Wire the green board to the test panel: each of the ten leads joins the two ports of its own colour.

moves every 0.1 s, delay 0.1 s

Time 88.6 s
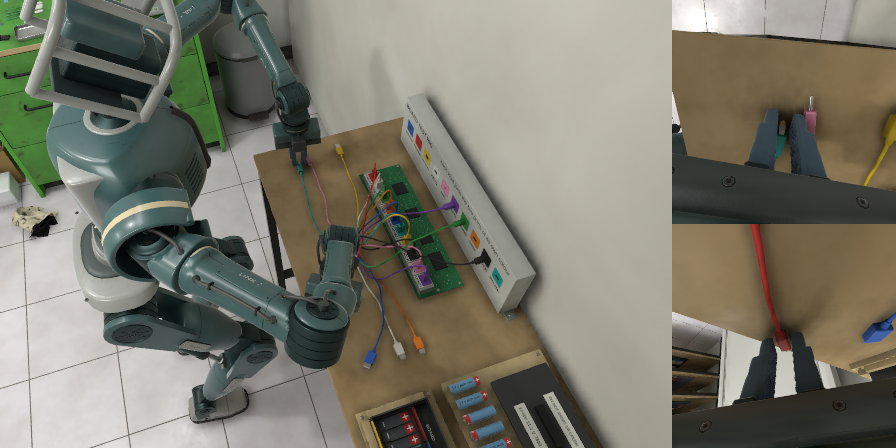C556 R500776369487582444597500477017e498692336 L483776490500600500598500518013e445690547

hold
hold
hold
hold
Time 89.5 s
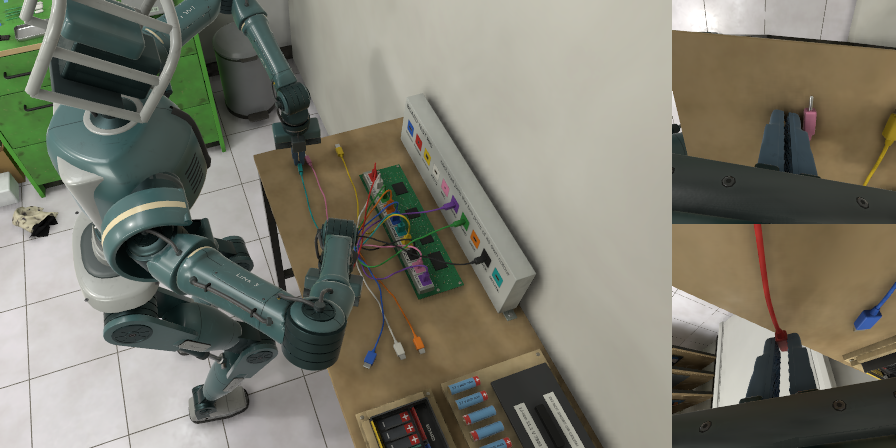C556 R501769370489582444598500482010e497690335 L483776490500600500598500518003e445690547

R505463517500483500500
R507466523499482500500
R510471528499482500500
R511475532500482500500
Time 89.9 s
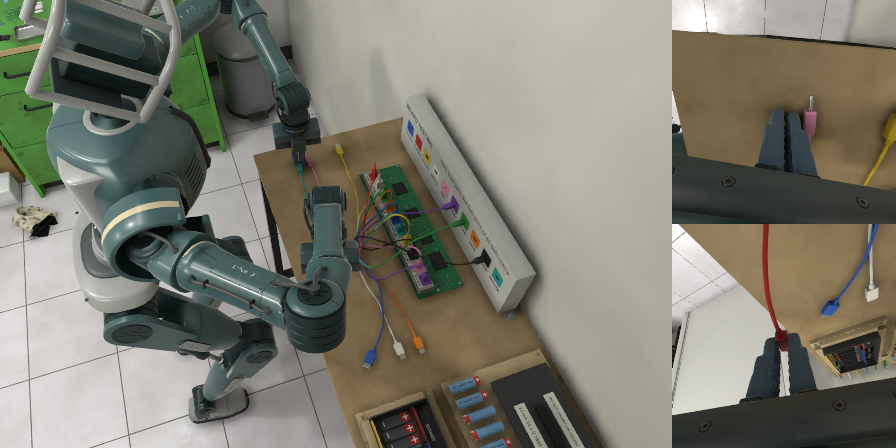C556 R503754379505582443600500508010e497683339 L483776490500600500598500518003e445690547

R512479535500482500500e509481530
R512483537500483500500e508481533
R513486539500483500500e506480535 Le500496499
R514489539500482500500e504481534
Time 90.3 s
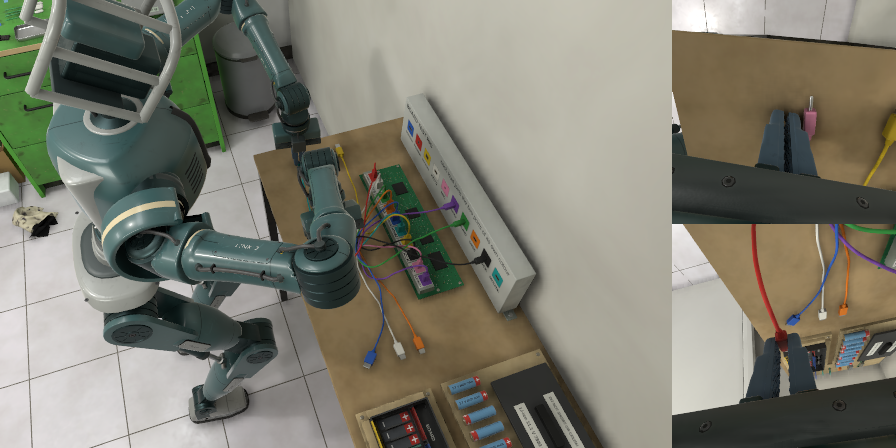C556 R509745395520582446594500535010e502675352 L483776490500600500598500518003e445691547

R514491540500482500500e504489532
R514493540501482500500e503494529
R513495540501482500500
R514496540500482500500
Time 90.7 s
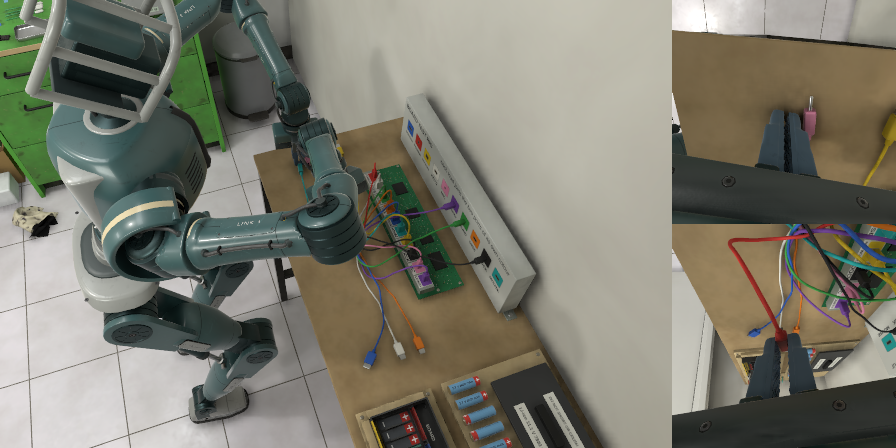C556 R516741412534582454581500559010e504669366 L483776490500600500598500518003e445689547

R514498541500482500500
R514499541500482500500
R513499540501482500500
R513499540501482499500
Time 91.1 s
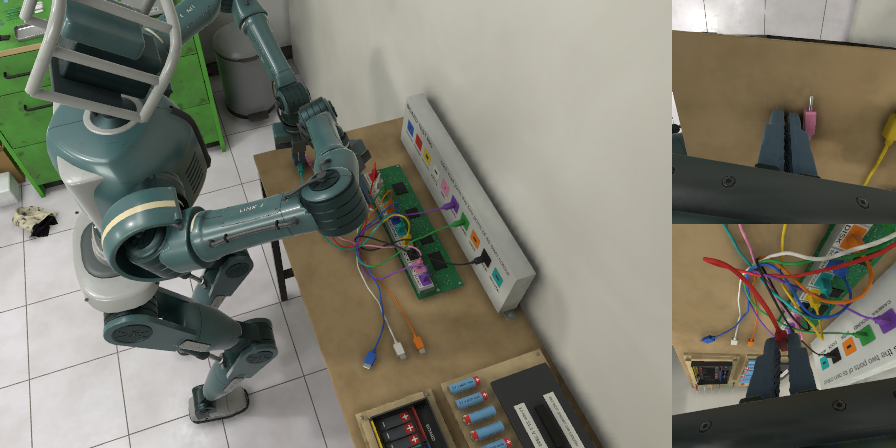C556 R522740431545582465561501579010e505669378 L483776490500600500598500518003e445689547

R514500540500482499500
R514501541500482500500
R514501541501482500500
R514501540501482500500
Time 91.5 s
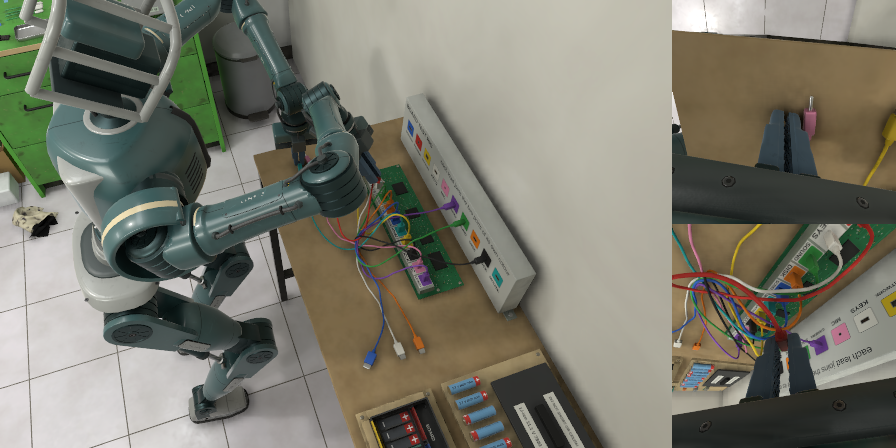C556 R528740449553582479537500593010e505671388 L483776490500600500598500518003e445689547

R514502540500482500500
R514502541500482500500
R514504540500482500500
R514506539501482500500
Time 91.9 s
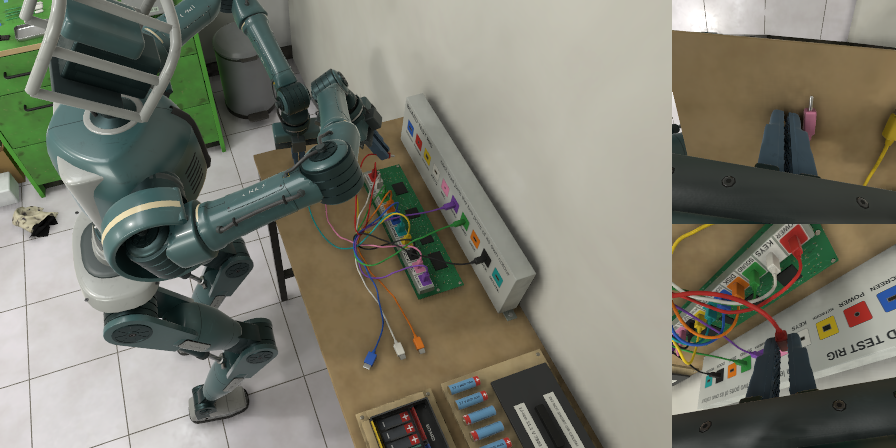C556 R535741467557582494510500599010e504674397 L483776490500600500598500518003e445689547

R514510539501482499500
R513515536501483499500
R511525523500483500500
R510531511500484500500
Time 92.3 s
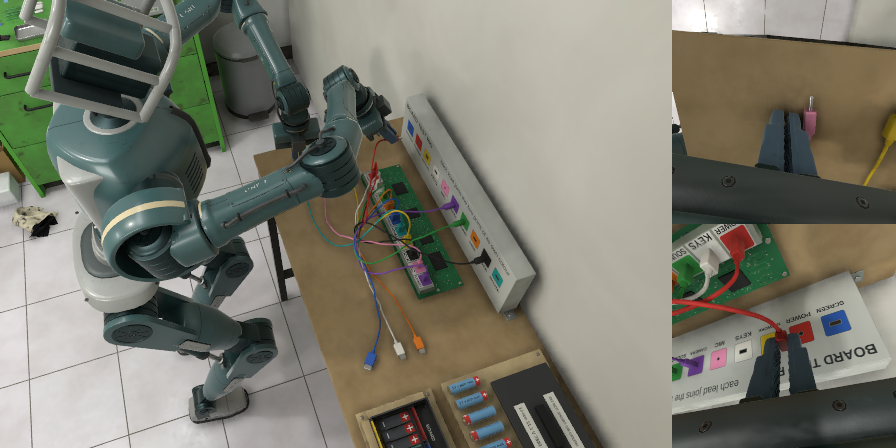C556 R541747483557582509483500599010e503680405 L483776490500600500598500518003e445689547

R513526505501488500500
R514515505501493500500
R510506504500497500500
hold
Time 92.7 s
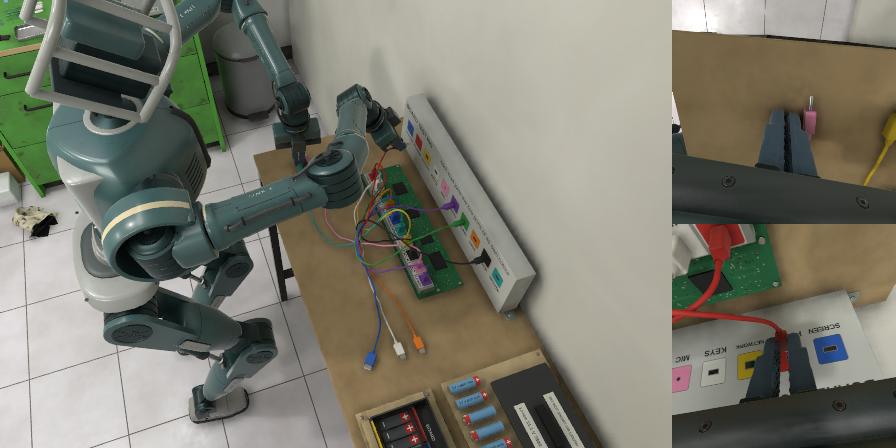C556 R546756485555582518469500595010e505688404 L483776490500600500598500518003e445689547

hold
hold
hold
hold
R506500500
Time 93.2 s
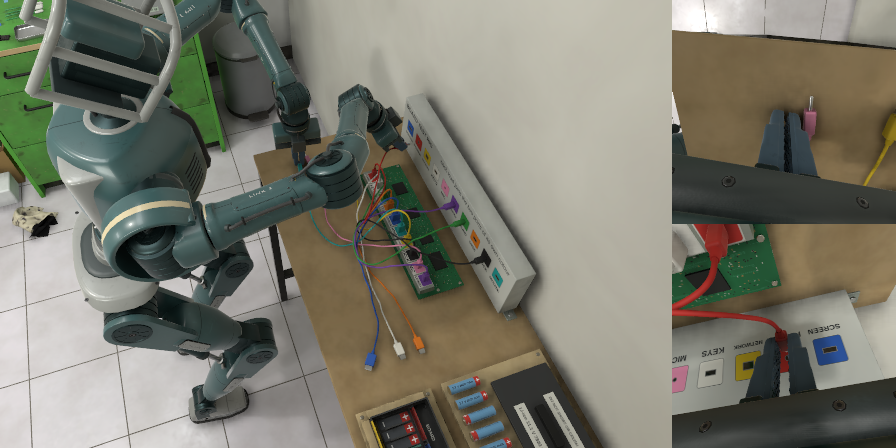C556 R547757486554582519468500595010e505688405 L483776490500600500598500518003e445689547

R511500501501500499500
R510500502
R507500503
R506500503
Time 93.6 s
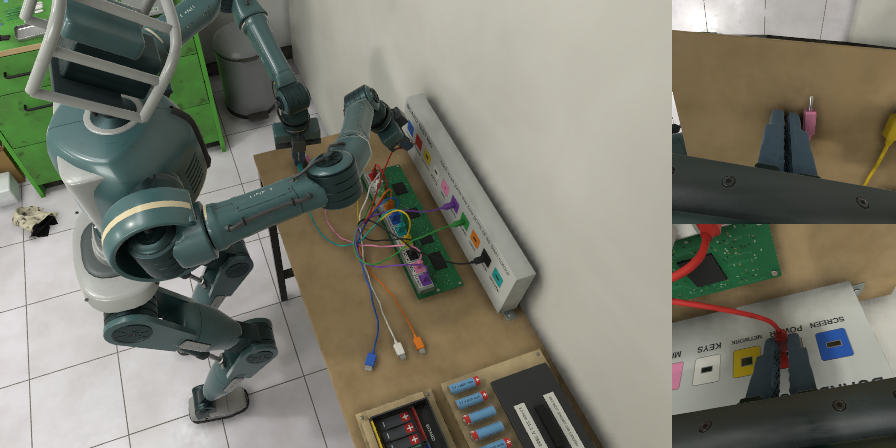C556 R551757486555581519468499595010e505689405 L483776490500600500598500518003e445689547

R507500502
R508500502
R510500503
R512500504
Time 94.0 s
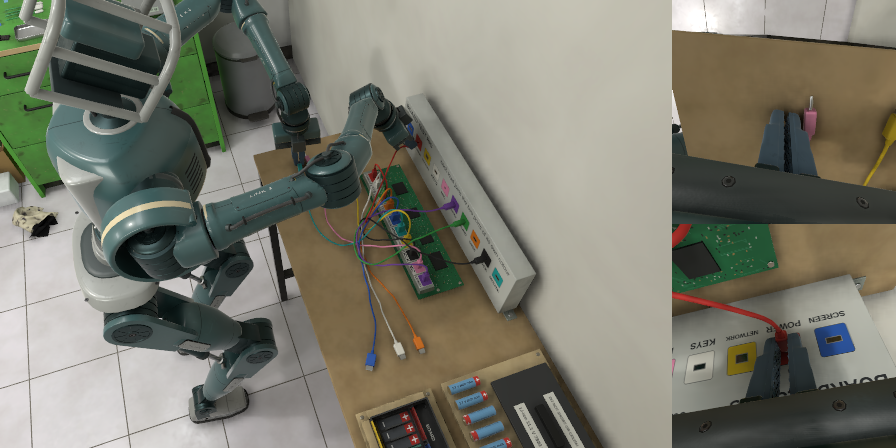C556 R553757487555582519468499595010e504690407 L483776490500600500598499518003e445689547

R513500504
R511500503
hold
R507501502
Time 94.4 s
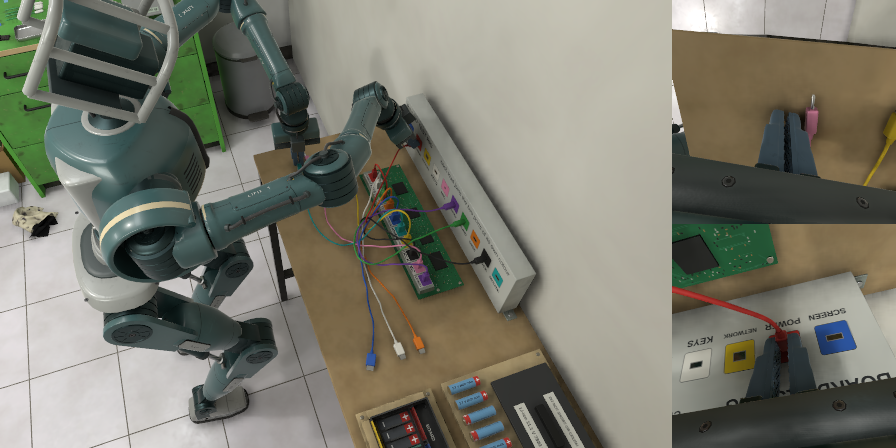C556 R554757487554582518468500595010e504692408 L483776490501600500598499518003e445689546

R502501500
R500501499
R498500499
R497500499
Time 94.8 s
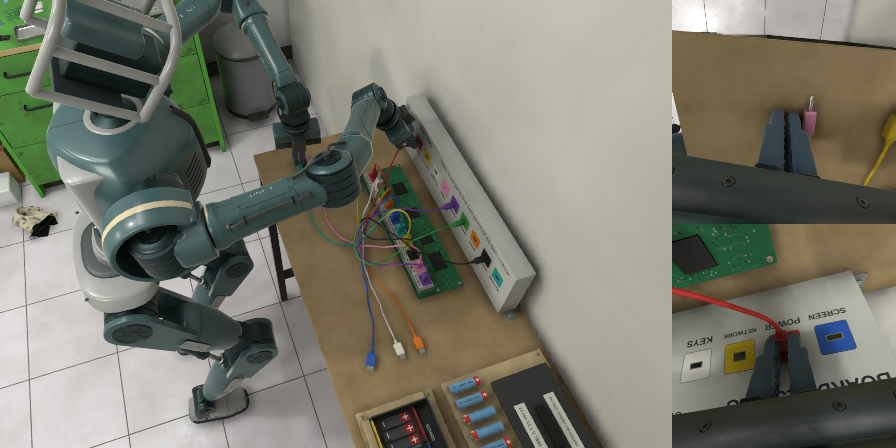C556 R554757487555581519468499595010e504691407 L483776490500600500598500518003e445689547

hold
hold
R500499500500500500500
hold
hold
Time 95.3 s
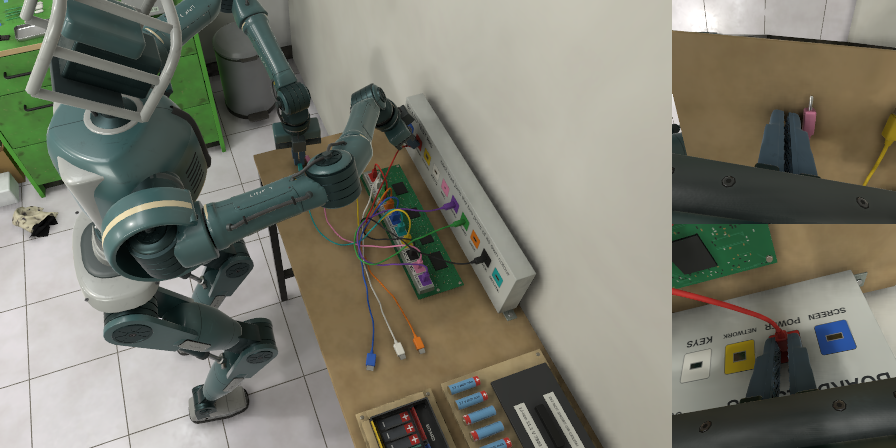C556 R554757487556581520468499595010e504691407 L483776490500600500598500518003e445689547

hold
R499500499500500500510
hold
hold
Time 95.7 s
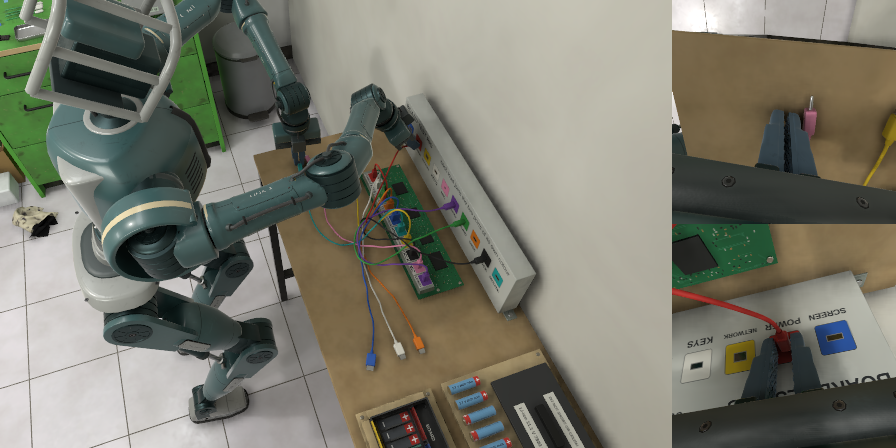C556 R554757487555581520468499595019e504691407 L483776490500600500598500518003e445689547

hold
R499498500 L500496500
R495492498499501501500 L501486500499502499500
R492486496501500502503 L502477499498505496500
R490482494505498503500 L502472499497510493500
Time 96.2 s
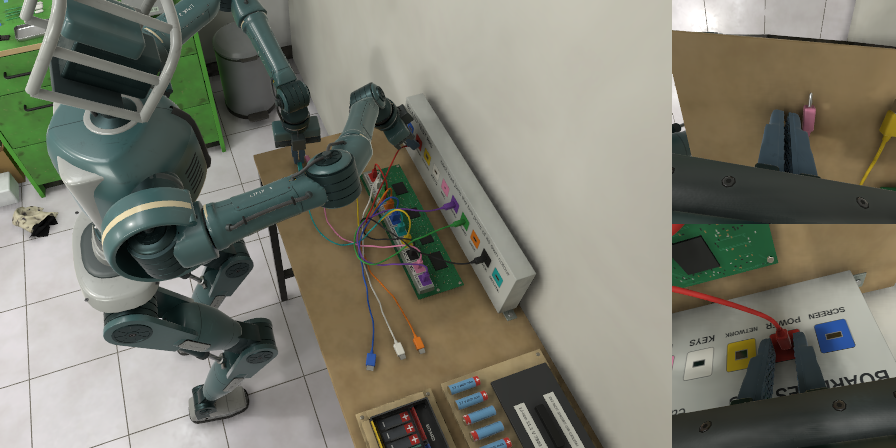C556 R553755487555581519468500595020e504690406 L483773490501600500599499517003e444688547

R489480493508497504500 L504471498496513491500
R487479491510496505500 L506471497496514490500
R486479489511496506500 L508472496496515490500
R485480487511496506500 L510473495496515490500
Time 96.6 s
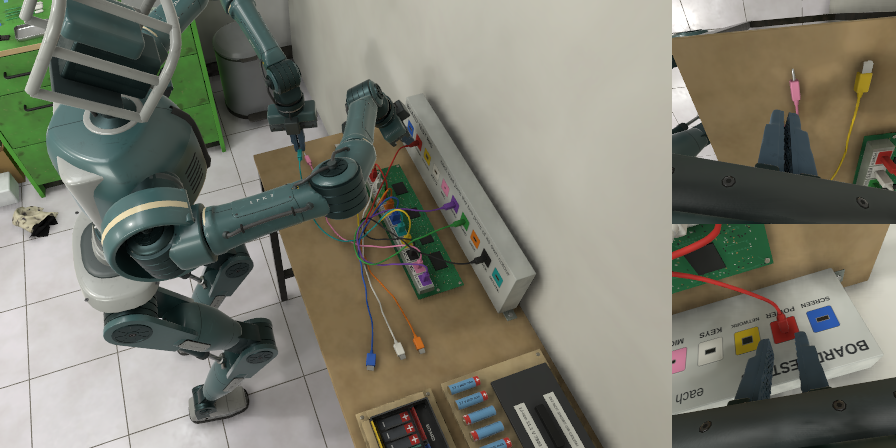C556 R548746484550581530464487593023e507684395 L485761489513599493599487499003e436684552

R484481486510496506500 L512474494496514490500e488491504
R484483485510496506500 L514475493496514490500e491493503
R483485484511496506500 L516477492496514490500
R483487483511496506500 L519479491495514490500
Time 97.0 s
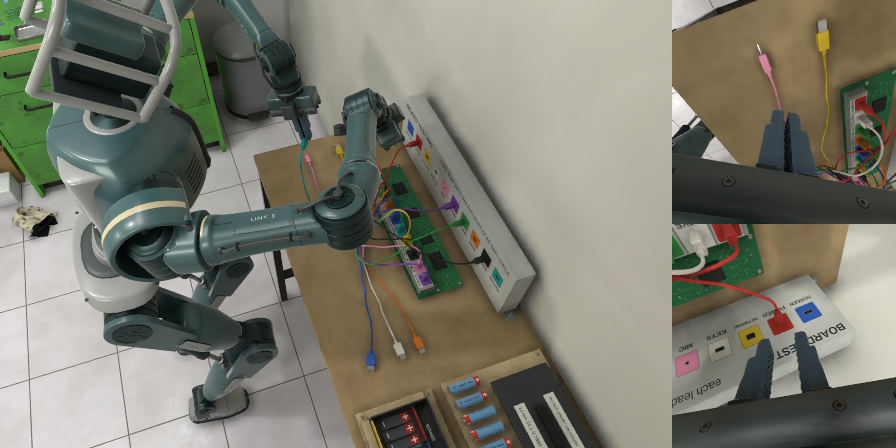C556 R541738478540579546461469587023e509682379 L490749487526595482593471478003e431681554

R483488482510496505500 L521481490495514490500
R483489481510496505500 L522484489496515490500
R483490481511496506500 L523486488496515490500
R483491480511496506500 L524488487496514490500
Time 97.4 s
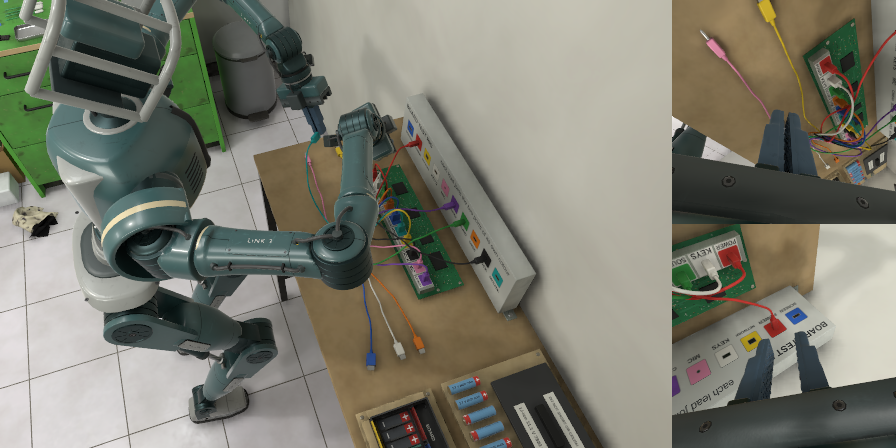C556 R533732470531573561459452578023e507684362 L499740482534589469581455461003e431682555

R482491481510496506500 L525491488496514490500
R481492481510496506500 L526493488496514490500
R481493484510496505500 L527494487495514490500
R481497488508497504500 L527496487495515490500
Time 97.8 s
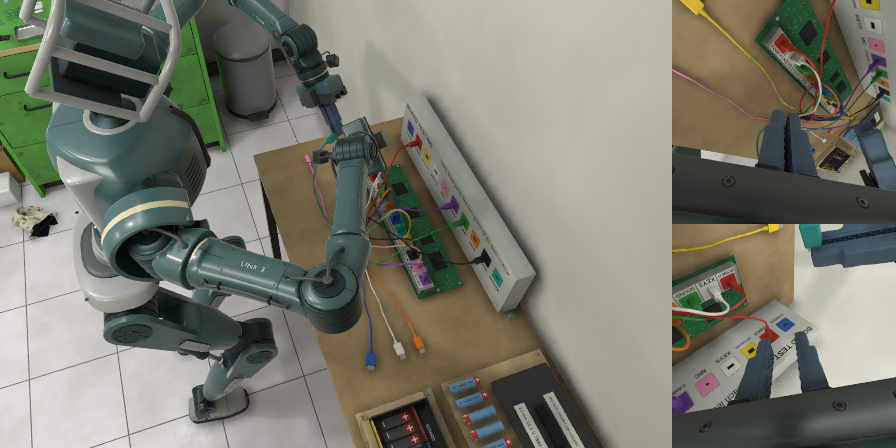C556 R525728461521564574460436566023e502689346 L510736477539581456563442449003e435686553

R484501494505498503500 L525497488496514490500
R492505503502499502500 L522498489497511492500
R497506507e503498505 L517499491498507494500
R500504505 L509500496
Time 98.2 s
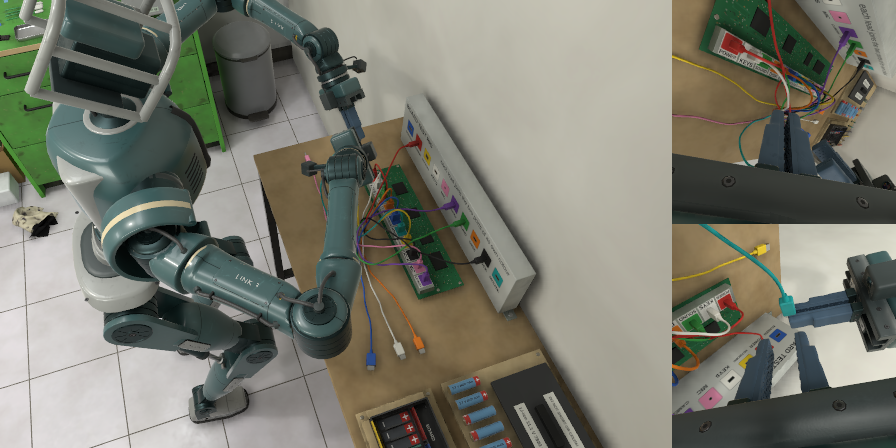C556 R518727458516558580461429559023e500692340 L521734471539572443543431442003e442692550

Le501497499
L499500500500500500500
hold
hold
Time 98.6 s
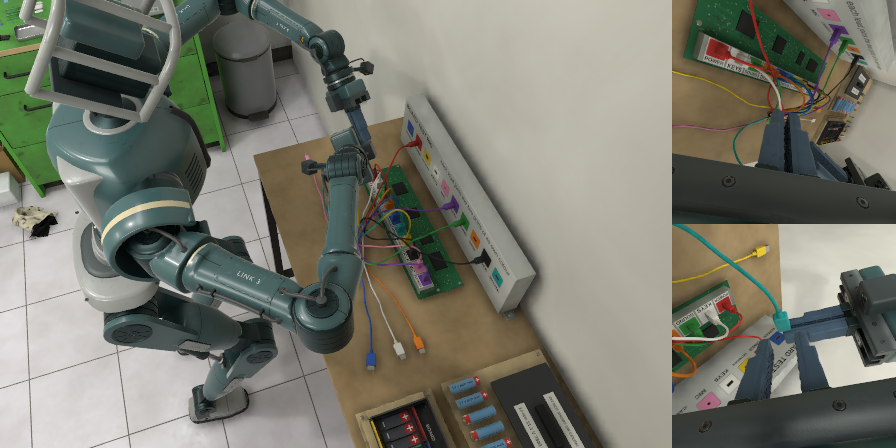C556 R518728460516558580461429559023e500691341 L523734470539571441539429441003e443693548

hold
R500504505
R500508510
R500511512
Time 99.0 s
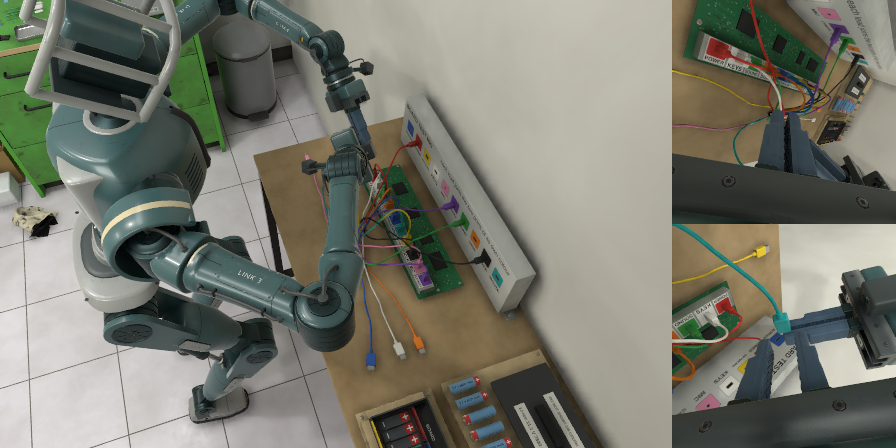C556 R518730461516558580461429559023e501691342 L523734470539571441539429441003e443693549

R499511512
R499508509
R499505506
R499503503
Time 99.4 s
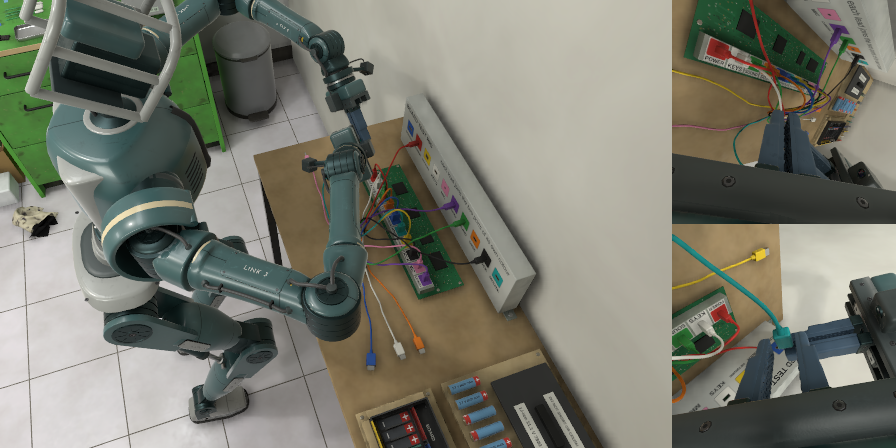C556 R518734466516558580461429559023e503693347 L523734470539571441539429441003e443693549

hold
hold
R500500500500500500477
hold
hold
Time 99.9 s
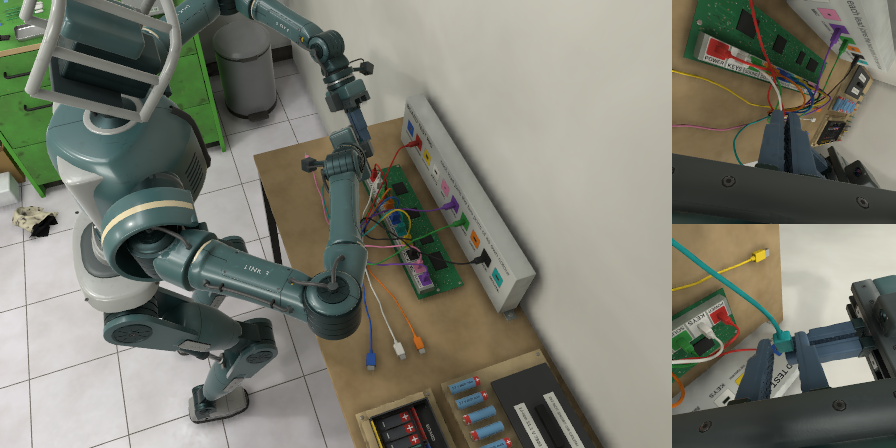C556 R518734466516558580461429559020e504694348 L523734470539571441539429441003e443693549

hold
hold
hold
L500500500500500500511
hold
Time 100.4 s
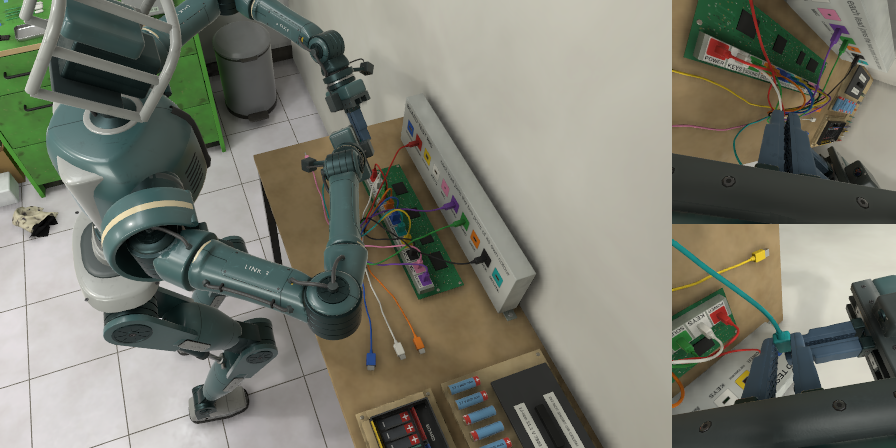C556 R518734466516558580461429559015e504694348 L523734470539571441539429441003e443693549

hold
hold
L501498502
L502495507
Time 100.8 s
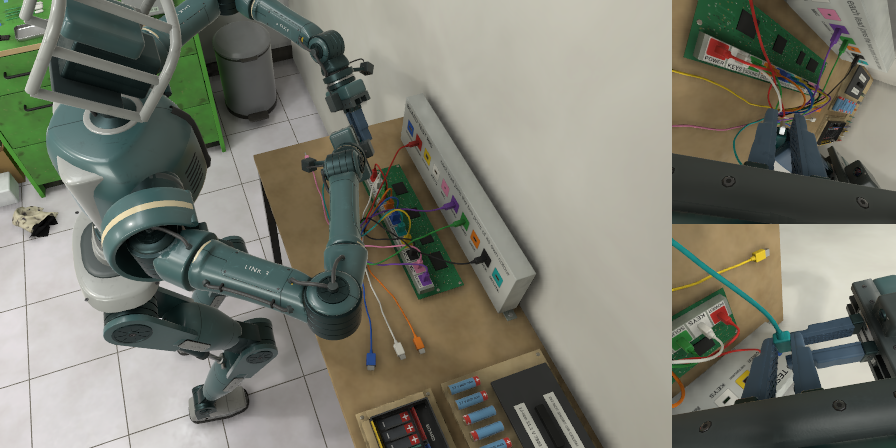C556 R518734466516558580461429559015e504694348 L523734470539571441539429441014e443693549

L503489515
L504484522
R503500496 L500489521502497502503
R508500490 L493501513506490504500
